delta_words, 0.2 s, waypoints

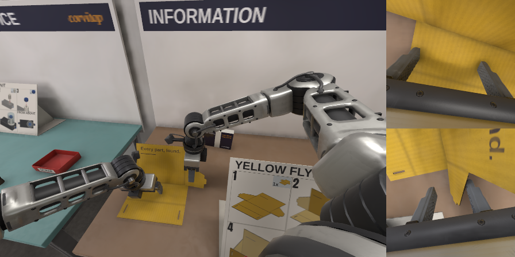R -4 430 346, -4 100 1, 9 -1 100, 50. L -179 499 316, 1 95 32, 100 0 -4, 100. Base. Camera 515, 0 56 83, 100 0 0

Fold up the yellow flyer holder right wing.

R right 8 down 9 near 12 cw 1 tipright 1 close 1 L left 3 down 14 near 1 tipnear 1 ccw 1 open 1 B500500500
